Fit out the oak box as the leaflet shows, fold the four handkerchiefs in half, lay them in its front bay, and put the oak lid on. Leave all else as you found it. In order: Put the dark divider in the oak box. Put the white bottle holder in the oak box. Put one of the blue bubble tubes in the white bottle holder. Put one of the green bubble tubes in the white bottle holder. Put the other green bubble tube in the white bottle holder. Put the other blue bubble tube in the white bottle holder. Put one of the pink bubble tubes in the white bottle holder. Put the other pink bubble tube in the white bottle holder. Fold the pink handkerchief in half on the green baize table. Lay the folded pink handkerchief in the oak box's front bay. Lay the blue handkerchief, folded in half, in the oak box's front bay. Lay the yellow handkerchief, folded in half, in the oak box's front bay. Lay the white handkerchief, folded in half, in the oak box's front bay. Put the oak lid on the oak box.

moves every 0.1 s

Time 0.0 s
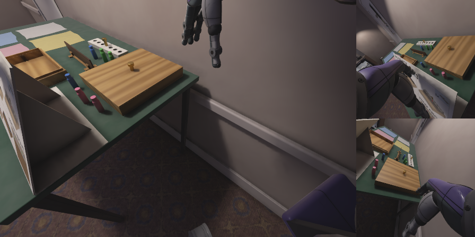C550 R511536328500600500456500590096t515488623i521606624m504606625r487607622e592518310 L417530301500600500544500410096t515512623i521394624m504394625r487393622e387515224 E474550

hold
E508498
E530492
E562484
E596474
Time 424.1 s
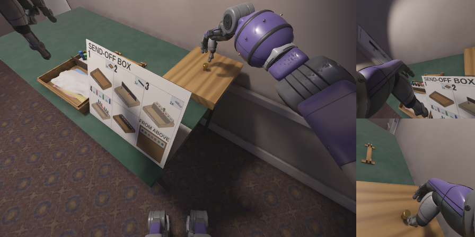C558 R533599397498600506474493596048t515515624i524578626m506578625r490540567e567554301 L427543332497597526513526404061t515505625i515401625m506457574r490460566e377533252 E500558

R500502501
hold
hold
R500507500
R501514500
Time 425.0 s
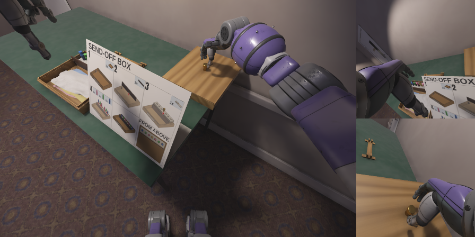C558 R533608397498600507473493596048t515515624i524578626m506578625r490540567e564557300 L427543332497597526513526404061t515505625i515401625m506457574r490460566e377533252 E500558

R501514500
R500513500
R500511500
R500510500
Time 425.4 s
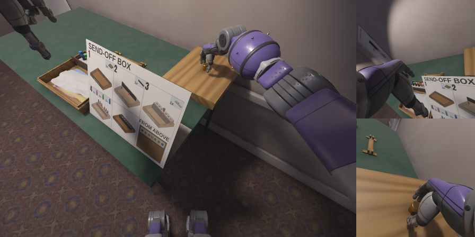C558 R534613397499600507473493596048t515515624i524578626m506578625r490540567e562559300 L427543332497597526513526404061t515505625i515401625m506457574r490460566e377533252 E500558

hold
R500502500
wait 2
Rt500503500i500497500m500497500
Rt500505500i500494500m500495500
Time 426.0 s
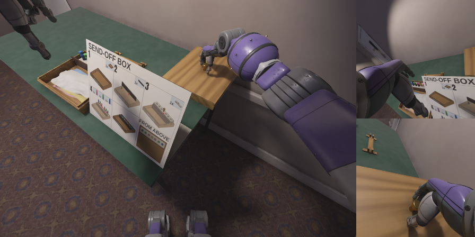C558 R534615397499600507473493596047t515516624i524578626m506578625r490540567e562559300 L427543332497597526513526404061t515505625i515401625m506457574r490460566e377533252 E500558

Rt500505500m500495500
Rt500504500i500494500m500495500
Rt500504500i500494500m500495500
Rt500504500i500494500m500495500
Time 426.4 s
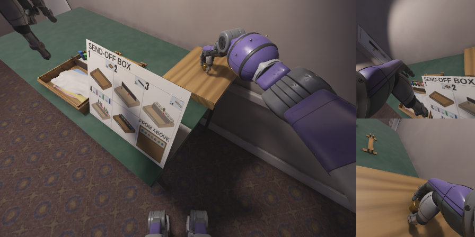C558 R534615397499600507473493596034t515521624i524570626m506571625r490540567e562559300 L427543332497597526513526404061t515505625i515401625m506457574r490460566e377533252 E500558

Rt500504500i500494500m500495500
Rt500504500i500494500m500495500
Rt500504500i500494500m500495500
Rt500505500i500494500m500495500
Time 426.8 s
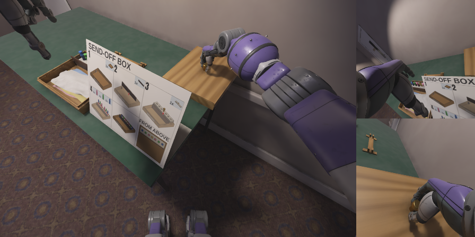C558 R534615397499600507473493596023t515526625i524563626m506565625r490540567e562559300 L427543332497597526513526404061t515505625i515401625m506457574r490460566e377533252 E500558

Rt500505500m500495500
Rt500505500i500499499m500495500
Rt500505500m500495500
Rt500505500m500499500
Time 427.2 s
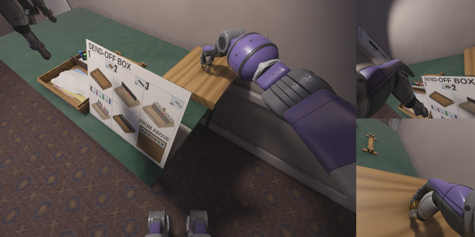C558 R534615397499600507473493596014t515532625i524561626m506560626r490540567e562559300 L427543332497597526513526404061t515505625i515401625m506457574r490460566e377533252 E500558

Rt500505500
Rt500507498i499496499m500495498r500500499
Rt501518493i498489497m500488495r500500497
Rt503529486i497484494m499483491
Rt503531485i497483493m499483491r500500497
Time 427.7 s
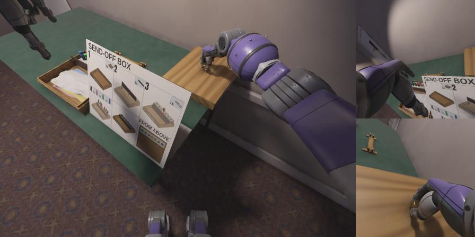C558 R534615397499600507473493596008t516536624i524559625m506558625r490540564e562560300 L427543332497597526513526404061t515505625i515401625m506457574r490460566e377533252 E500558

Rr500500497
Rr500500497
R499498500m498483492r500500497
Rr500501497
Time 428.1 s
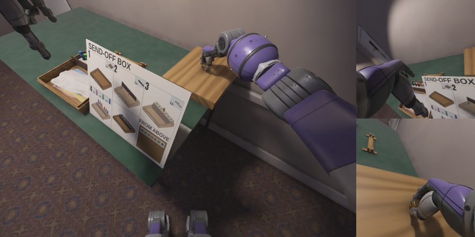C558 R534615397499600507473493596006t516537623i524559625m505557625r490540561e562560300 L427543332497597526513526404061t515505625i515401625m506457574r490460566e377533252 E500558

hold
Rt502523490m503492496r500501497
R500497500t501515494i497484495m504498499
R499496500r500501498
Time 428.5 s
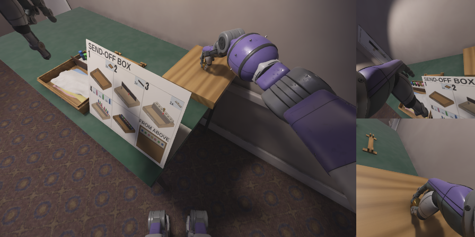C558 R534615397499600507473493596002t517540622i525562625m504552623r490542557e562559300 L427543332497597526513526404061t515505625i515401625m506457574r490460566e377533252 E500558

Rt500518492i496482493m502495497
R500497500t499521490i495479491m501493496r500501499
Rt499523490i495478491
Rt499524489
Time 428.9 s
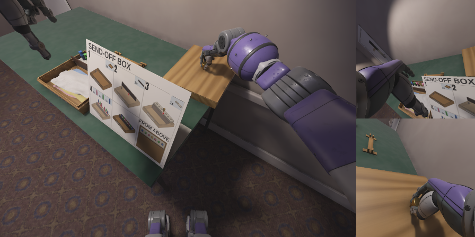C558 R534614397499600506473493596002t517540622i526562626m506552623r490543556e562559300 L427543332497597526513526404061t515505625i515401625m506457574r490460566e377533252 E500558

R500497500i494478491m500492496
R499494499
R499491499e507495500
R499490499t500525488i498476490m499494497
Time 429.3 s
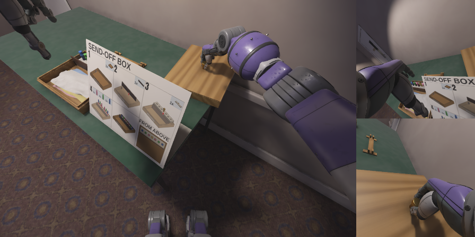C558 R533613397499600506473493596003t517539623i521563626m506551623r490543556e563559300 L427543332497597526513526404061t515505625i515401625m506457574r490460566e377533252 E500558

R500488499
R499489498
R499489498m500497499
R499488496
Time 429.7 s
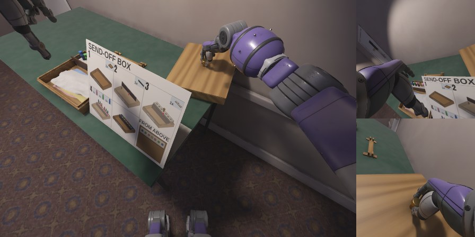C558 R533609397499600507473493596001t513540622i523562626m505549622r490543556e565558300 L427543332497597526513526404061t515505625i515401625m506457574r490460566e377533252 E500558

R500485495
R500484495
R499483495
R499483494t507524489i496476490
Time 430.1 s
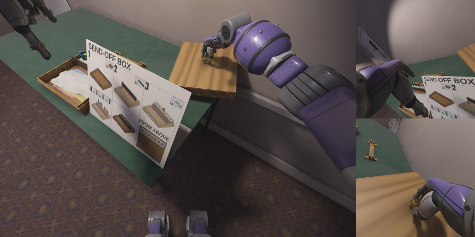C558 R533603395499600507473493596001t511540622i524562626m505550623r490543556e569557299 L427543332497597526513526404061t515505625i515401625m506457574r490460566e377533252 E500558

R499484494
R500486495
R499489496i499475489m501499500
hold
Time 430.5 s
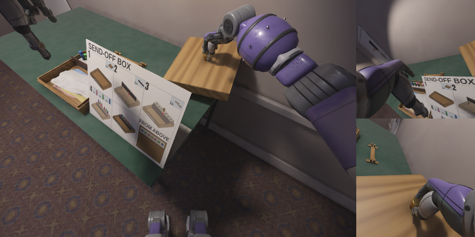C558 R533598393499600507473493596001t513539622i520563626m505549622r490543556e572556299 L427543332497597526513526404061t515505625i515401625m506457574r490460566e377533252 E500558

hold
hold
hold
hold
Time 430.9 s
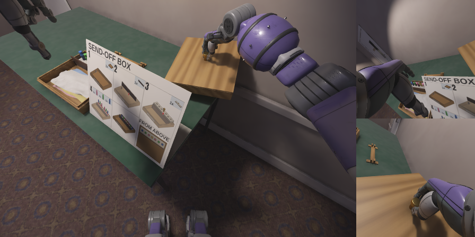C558 R532598392499600507473493596001t513540622i522562626m506550623r490543556e572556299 L427543332497597526513526404061t515505625i515401625m506457574r490460566e377533252 E500558

R500499500
R500500500
hold
hold
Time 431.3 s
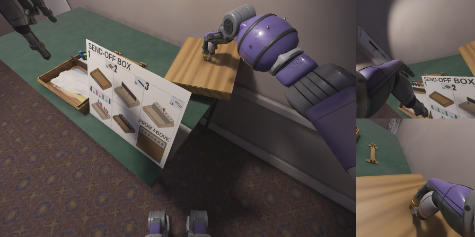C558 R533598392499600507473493596001t513539622i522562626m506550623r490543556e572556299 L427543332497597526513526404061t515505625i515401625m506457574r490460566e377533252 E500558

Rt506525488i498475488m499500500
hold
R500502500500501501500
R499507499500502503500
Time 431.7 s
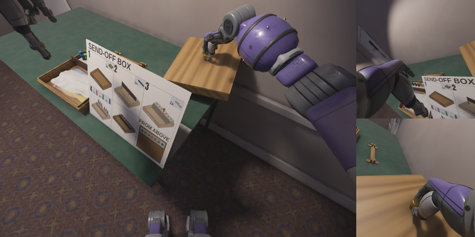C558 R533599393498600507473493596001t513540622i520563626m505549623r490543556e572556299 L427543332497597526513526404061t515505625i515401625m506457574r490460566e377533252 E500558

R499511499500503504500t507524489i500474488m501501501
R499512499500503504500
R500512499499502504500
R499512499499502504500
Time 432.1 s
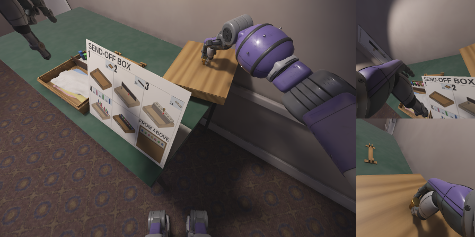C558 R532604392493600506477493597002t513539622i522562625m506550624r490543556e572559297 L427543332497597526513526404061t515505625i515401625m506457574r490460566e377533252 E500558

R499512499499503504500
R499512499500503503500
R500510500500502503500
R500509499500502502500
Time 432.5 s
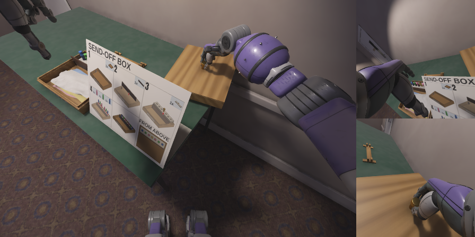C558 R532610392488599505481493598001t513540622i522562625m506550624r490543556e571562296 L427543332497597526513526404061t515505625i515401625m506457574r490460566e377533252 E500558

R499505500500502501500
R499505500
R500505500500501500500
R500505499
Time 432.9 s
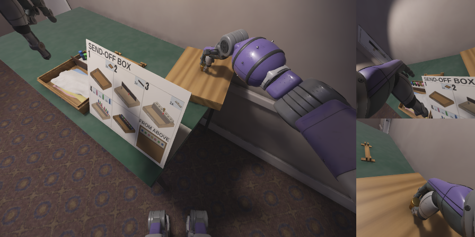C558 R531613392487599505483493598001t513540622i522562625m506550624r490543556e570563296 L427543332497597526513526404061t515505625i515401625m506457574r490460566e377533252 E500558

R500505499500501500500
R500505500500502500500t508524489i497474488
R500503500
R500500500t507523490i497477490m499492494
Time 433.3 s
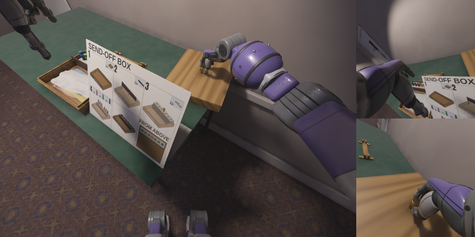C558 R531616392488599505485493599001t514540622i524562625m506550624r490543556e569564296 L427543332497597526513526404061t515505625i515401625m506457574r490460566e377533252 E500558

hold
hold
R500499500t507521491i497479491m500497498
Rt503510497i499490497m500499500
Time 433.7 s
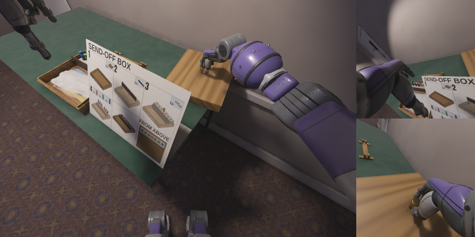C558 R531616392488599505485493599001t513539623i523562625m505548621r490543556e569564296 L427543332497597526513526404061t515505625i515401625m506457574r490460566e377533252 E500558

Rt499500500i500501500m500501500
Rt500499500m500501500
Rt500499500i499501500m500502500
Rt500498500i500501500m500502500
Rt500497499i500503499m500504500
Rt501488500i500510499m500515502r500498504
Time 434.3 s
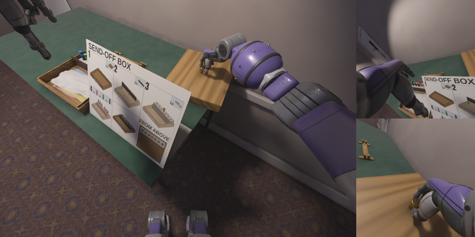C558 R531616392488599506485493599009t513535623i524566625m505552622r490543556e569564296 L427543332497597526513526404061t515505625i515401625m506457574r490460566e377533252 E500558

Rt502484501i500514499m501522503r500497506
Rt502486502i500510500m501519503r500497507
Rt501492501i500503500r500499506
Rt500496501i500498501m500505501
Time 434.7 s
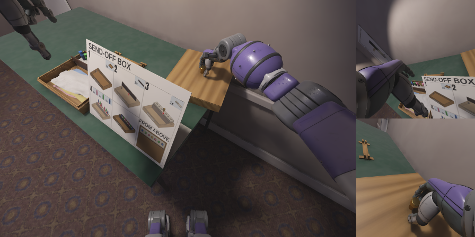C558 R531616392488599506485493599040t515520624i524578625m506573625r490539563e569564296 L427543332497597526513526404061t515505625i515401625m506457574r490460566e377533252 E500558

Rt500498500r500501503
hold
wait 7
R499499500500498499500
R498498500500494498500
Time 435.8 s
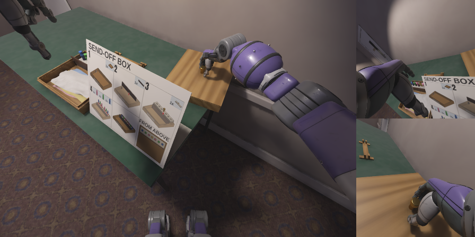C558 R531616392488599505484493598042t515518624i523575626m506575625r490540566e569564296 L427543332497597526513526404061t515505625i515401625m506457574r490460566e377533252 E500558

R498496501500492497500
R498496501499492497500
R498496501499492496500
R498496501500492496500
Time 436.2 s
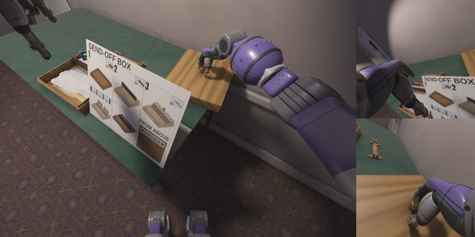C558 R531614392492600503472495596042t515518624i523575626m506575625r490540566e567562298 L427543332497597526513526404061t515505625i515401625m506457574r490460566e377533252 E500558

R498496501500492496500
R498497500499492496500
R498496501499492497500
R498496501500492497500
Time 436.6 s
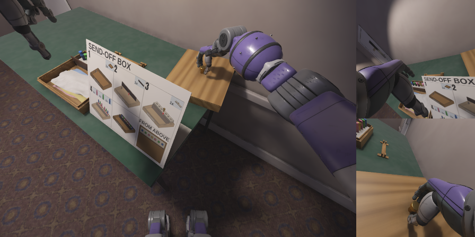C558 R530613392497600502461497592042t515518624i523575626m506575625r490540566e565559299 L427543332497597526513526404061t515505625i515401625m506457574r490460566e377533252 E500558

R499497501500495497500
R500499500
R500500500500499500500
hold
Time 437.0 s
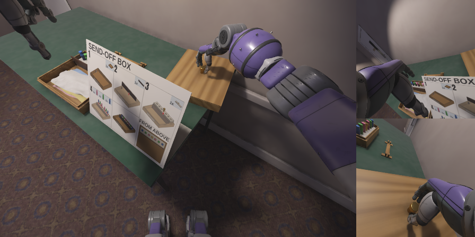C558 R530612393500600502457498590042t515518624i523575626m506575625r490540566e564558300 L427543332497597526513526404061t515505625i515401625m506457574r490460566e377533252 E500558

hold
R499500499t500501500i500497500m500499500
R498501498t500505500i500493500m500495500
hold
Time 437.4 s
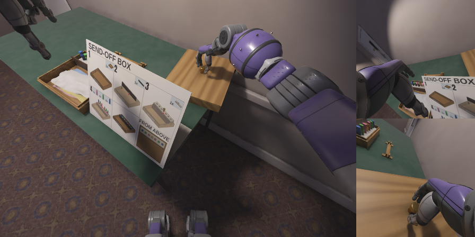C558 R529612392499600502456498590038t515520624i523572626m506574625r490540566e564559300 L427543332497597526513526404061t515505625i515401625m506457574r490460566e377533252 E500558

R500500500t500505500i500493500m500495500
Rt500504500i500493500m500495500
Rt500504500i500493499m500495500
Rt500504500i500493499m500495500
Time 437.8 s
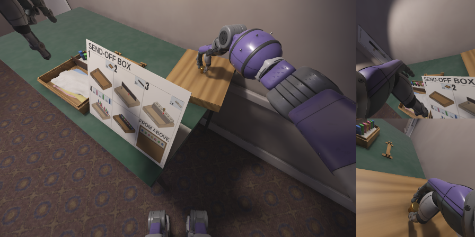C558 R529612392499600502456498590025t515525624i524564626m506567625r490540566e564559300 L427543332497597526513526404061t515505625i515401625m506457574r490460566e377533252 E500558

Rt500504500i500498500m500495500
Rt500504500i500499500m500495500
Rt500505500m500500499
Rt501506498i499495498m500496498r500500499
R500499500t501515495i498490497m500491496r500500497
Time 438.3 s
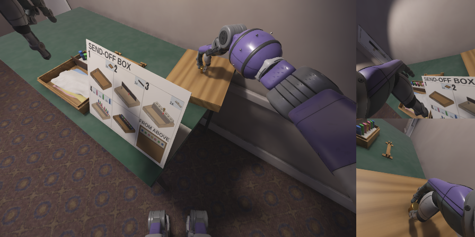C558 R529612392499600502456498590019t515529624i524562626m506565625r490540566e564559300 L427543332497597526513526404061t515505625i515401625m506457574r490460566e377533252 E500558

R500497500t502523492i498486495m500487495
R500494500t502523491i498486495m500487494r500500497
R500492499t502524491i498486495r500500497
R500490499m499487495
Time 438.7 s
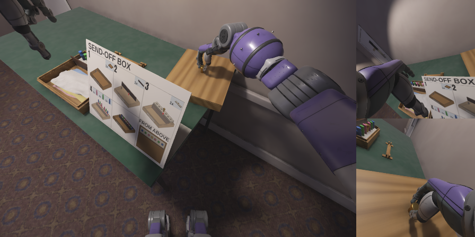C558 R529611392499600502456498590017t515530624i524560625m507563625r490540562e565559300 L427543332497597526513526404061t515505625i515401625m506457574r490460566e377533252 E500558

R500489499r500500497
R500487499r500501497
R499486498e506493501
R499487498i497488496r500501497e506493501
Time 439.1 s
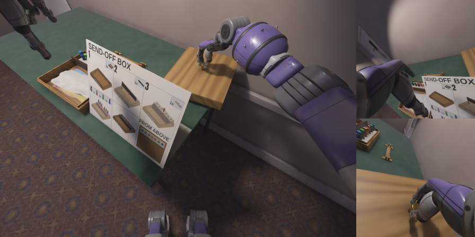C558 R529606391499600502456498590016t515530624i524560625m506563626r490541558e567558300 L427543332497597526513526404061t515505625i515401625m506457574r490460566e377533252 E500558

R499489498
R500494498
R500496500t504524492r500501499
hold
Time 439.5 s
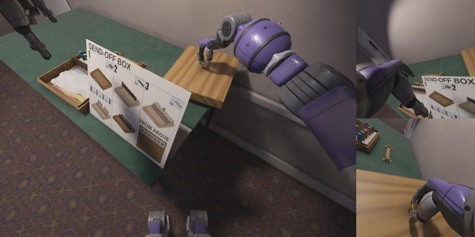C558 R529604391499600502456498590016t515530624i524560625m506563626r490542556e568556300 L427543332497597526513526404061t515505625i515401625m506457574r490460566e377533252 E500558

hold
R500492497
R501486495
R502479493
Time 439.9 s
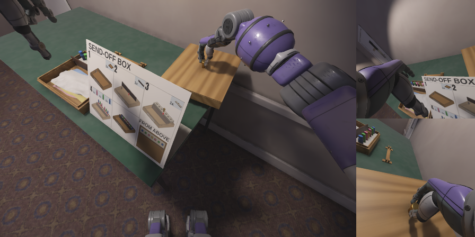C558 R529602390499600502456498590016t516530624i524560625m506563626r490543556e570556299 L427543332497597526513526404061t515505625i515401625m506457574r490460566e377533252 E500558

R503476492
R503474491
R503474491
R502474491t502524491m500487494r500501500
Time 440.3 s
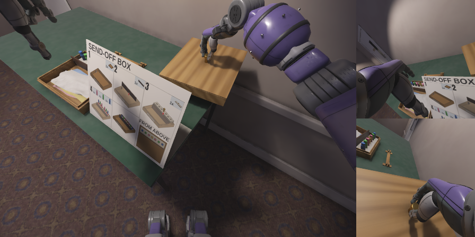C558 R531591386499600502456498590016t516530624i524560625m506563626r490543556e575554298 L427543332497597526513526404061t515505625i515401625m506457574r490460566e377533252 E500558

R502473491
R502472490
R503469489
R503468489
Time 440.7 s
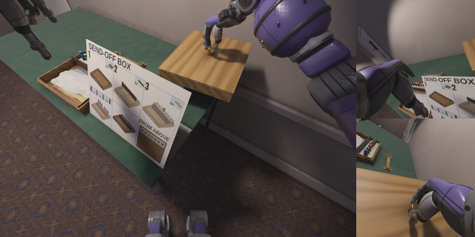C558 R532580382499600502456498590016t515530624i524560625m506563626r490544556e580550297 L427543332497597526513526404061t515505625i515401625m506457574r490460566e377533252 E500558

R503467489e510485500
R502467489e509484500
R502469489e507486500
R502471490e505488500
